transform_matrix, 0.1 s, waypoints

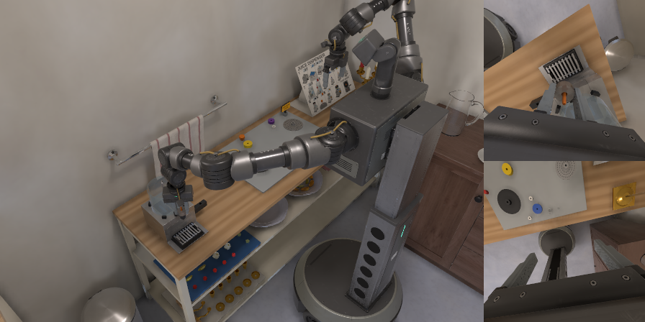R 372 -201 1177, 0 0 -100, 0 -100 0, 110. L 463 628 906, 0 0 -100, 66 75 0, 32. Base. Camera -489 1159 2094, 55 -50 -66, -70 -72 -4
right matrix: 1.000 0.000 0.000 0.372 0.000 -1.000 0.000 -0.201 0.000 0.000 -1.000 1.177; gripper: 0.110
left matrix: -0.754 0.657 -0.002 0.463 0.657 0.754 -0.003 0.628 0.000 -0.003 -1.000 0.906; gripper: 0.032
base: 0.000 0.000 0.000

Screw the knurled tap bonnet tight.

right matrix: 1.000 0.000 0.000 0.372 0.000 -1.000 0.000 -0.201 0.000 0.000 -1.000 1.176
left matrix: -0.194 0.981 -0.003 0.463 0.981 0.194 -0.001 0.628 0.000 -0.003 -1.000 0.906; gripper: 0.000
